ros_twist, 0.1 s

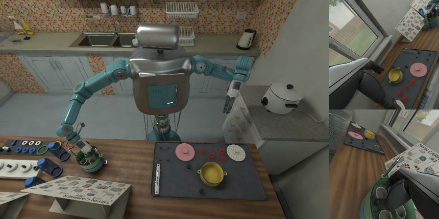R 363 -477 104, -11 13 -99, 77 63 -1, 18, tips 16 24 124, 15 68 125, 6 44 63. L 319 340 402, 0 0 -100, -88 48 0, 96, tips 15 12 123, 21 -106 124, 4 -106 125. Base. Camera 849 -71 991, -67 8 -74, 12 99 0

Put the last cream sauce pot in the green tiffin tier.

right_twist: {linear: {x: 0.005, y: 0.002, z: -0.022}, angular: {x: 0.02, y: -0.04, z: 0.00}}
right_gripper: {position: 0.003}
right_thumb: {thumb_x: 0.000, thumb_y: 0.000, thumb_z: 0.000}
right_index: {index_x: 0.000, index_y: 0.000, index_z: 0.000}
right_middle: {middle_x: 0.000, middle_y: 0.000, middle_z: 0.000}
left_twist: {linear: {x: 0.000, y: 0.000, z: 0.000}, angular: {x: 0.00, y: 0.00, z: 0.00}}
left_gripper: {position: 0.096}
left_thumb: {thumb_x: 0.000, thumb_y: 0.000, thumb_z: 0.000}
left_index: {index_x: 0.000, index_y: 0.000, index_z: 0.000}
left_middle: {middle_x: 0.000, middle_y: 0.000, middle_z: 0.000}
cmd_vel: {linear: {x: 0.000, y: 0.000}, angular: {z: 0.00}}
